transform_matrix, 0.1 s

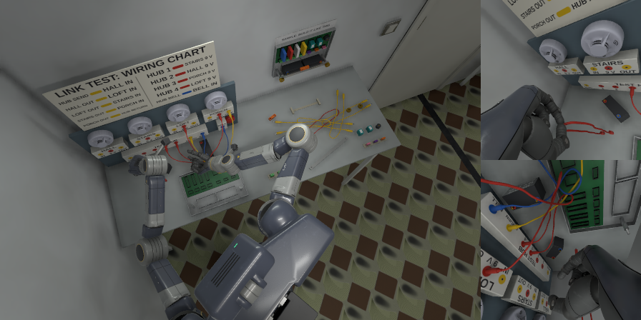R 563 -249 242, 99 17 0, -5 25 -97, 16, tips 15 25 124, 15 69 125, 6 43 74, -10 40 66, -22 39 59. L 618 -78 338, 0 1 -100, -97 -25 0, 0, tips 17 -39 107, 19 -52 108, 6 -45 62, -10 -43 56, -22 -42 51. Base. Camera 50 -27 1474, 25 -26 -93, -77 -63 -3
right matrix: 0.164 -0.048 0.985 0.563 -0.952 0.255 0.171 -0.249 -0.259 -0.966 -0.004 0.242; gripper: 0.016; thumb: 0.015 0.025 0.124; index: 0.015 0.069 0.125; middle: 0.006 0.043 0.074; ring: -0.010 0.040 0.066; little: -0.022 0.039 0.059
left matrix: 0.252 -0.968 -0.001 0.618 -0.968 -0.252 0.006 -0.078 -0.006 0.000 -1.000 0.338; gripper: 0.000; thumb: 0.017 -0.039 0.107; index: 0.019 -0.052 0.108; middle: 0.006 -0.045 0.062; ring: -0.010 -0.043 0.056; little: -0.022 -0.042 0.051
base: 0.000 0.000 0.000

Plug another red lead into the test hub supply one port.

right thumb: 0.015 0.024 0.124; index: 0.015 0.068 0.125; middle: 0.006 0.044 0.074; little: -0.021 0.039 0.059
left matrix: 0.252 -0.968 -0.001 0.618 -0.968 -0.252 0.006 -0.078 -0.006 -0.001 -1.000 0.338; gripper: 0.001; thumb: 0.020 -0.053 0.098; index: 0.022 -0.039 0.099; middle: 0.006 -0.044 0.063
